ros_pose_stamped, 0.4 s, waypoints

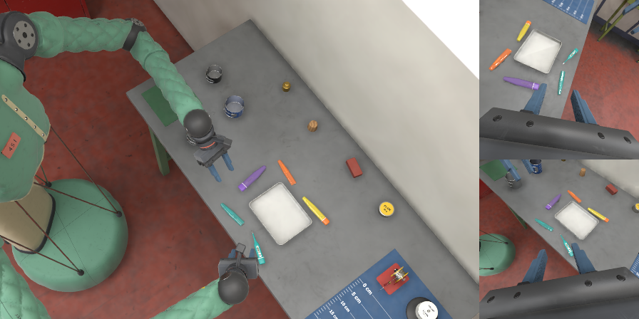R 820 -167 225, 7 64 -77, 97 14 21, 48. L 719 97 190, 48 -44 -76, -57 -81 11, 48. Camera 794 -535 1949, -2 36 -93, 99 15 4
right_pose: {position: {x: 0.8204, y: -0.1666, z: 0.2251}, orientation: {x: -0.588, y: -0.733, z: -0.288, w: 0.182}}
right_gripper: {position: 0.0482}
left_pose: {position: {x: 0.7186, y: 0.0969, z: 0.1897}, orientation: {x: 0.899, y: -0.264, z: 0.314, w: 0.152}}
left_gripper: {position: 0.0480}

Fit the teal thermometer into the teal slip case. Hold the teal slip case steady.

right_pose: {position: {x: 0.8589, y: -0.1608, z: 0.1339}, orientation: {x: -0.549, y: -0.784, z: -0.205, w: 0.202}}
right_gripper: {position: 0.0436}
left_pose: {position: {x: 0.7370, y: 0.0567, z: 0.1227}, orientation: {x: 0.915, y: -0.283, z: 0.267, w: 0.108}}
